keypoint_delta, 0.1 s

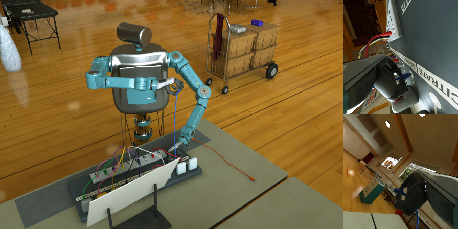R 53 762 1451, 74 67 0, 67 -74 -1, 2, tips 18 34 107, 18 57 108, 6 45 62. L 24 1187 1337, 14 54 -83, 99 0 16, 1, tips 17 -34 106, 19 -55 108, 6 -45 63. Base. Camera 1244, 0 53 85, 100 0 0

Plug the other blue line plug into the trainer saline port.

R500501500503497500497503500t500507497i501494497m500500500 L502503503496501499505501500t502487493i503515491m500500500 B500500500
